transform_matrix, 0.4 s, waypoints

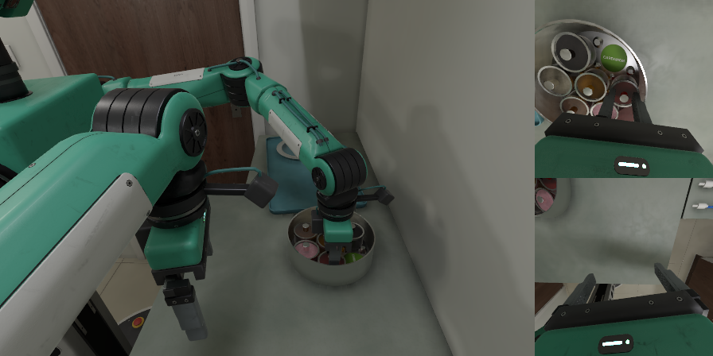R 376 -296 1077, 0 0 -100, 0 -100 0, 110. L 605 -135 906, 0 1 -100, -20 -98 -1, 31. Base. Camera 455 -540 1376, 6 84 -54, 99 -12 -8
right matrix: 1.000 -0.001 -0.002 0.376 -0.001 -1.000 0.001 -0.296 -0.002 -0.001 -1.000 1.077; gripper: 0.110
left matrix: 0.981 -0.195 0.001 0.605 -0.195 -0.981 0.008 -0.135 -0.001 -0.008 -1.000 0.906; gripper: 0.031
base: 0.000 0.000 0.000

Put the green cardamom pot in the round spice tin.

right matrix: 1.000 0.000 -0.003 0.376 0.000 -1.000 0.000 -0.296 -0.003 0.000 -1.000 1.077
left matrix: 0.981 -0.195 0.001 0.613 -0.195 -0.981 0.008 -0.111 -0.001 -0.008 -1.000 0.954
